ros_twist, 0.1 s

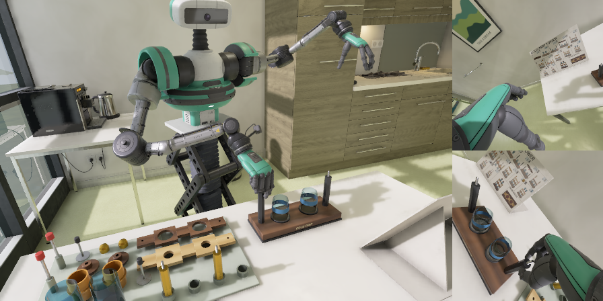R 473 -112 884, 1 -2 -100, 100 9 1, 11, tips 17 29 124, 15 66 125, 7 45 69, -10 42 62, -22 41 56. L 410 489 1205, 0 0 -100, -100 1 0, 96, tips 15 12 123, 21 -106 124, 4 -106 125, -13 -107 122, -28 -104 102. Base. Camera 952 -597 1309, -74 55 -38, 62 79 -5

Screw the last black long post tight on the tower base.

right_twist: {linear: {x: 0.000, y: 0.000, z: 0.000}, angular: {x: 0.00, y: 0.00, z: 0.00}}
right_gripper: {position: 0.013}
right_thumb: {thumb_x: -0.058, thumb_y: 0.011, thumb_z: 0.001}
right_index: {index_x: 0.053, index_y: -0.014, index_z: 0.000}
right_middle: {middle_x: 0.000, middle_y: 0.000, middle_z: 0.000}
right_ring: {ring_x: 0.000, ring_y: 0.000, ring_z: 0.000}
right_little: {little_x: 0.000, little_y: 0.000, little_z: 0.000}
left_twist: {linear: {x: 0.000, y: 0.000, z: 0.000}, angular: {x: 0.00, y: 0.00, z: 0.00}}
left_gripper: {position: 0.096}
left_thumb: {thumb_x: 0.000, thumb_y: 0.000, thumb_z: 0.000}
left_index: {index_x: 0.000, index_y: 0.000, index_z: 0.000}
left_middle: {middle_x: 0.000, middle_y: 0.000, middle_z: 0.000}
left_ring: {ring_x: 0.000, ring_y: 0.000, ring_z: 0.000}
left_little: {little_x: 0.000, little_y: 0.000, little_z: 0.000}
cmd_vel: {linear: {x: 0.000, y: 0.000}, angular: {z: 0.00}}
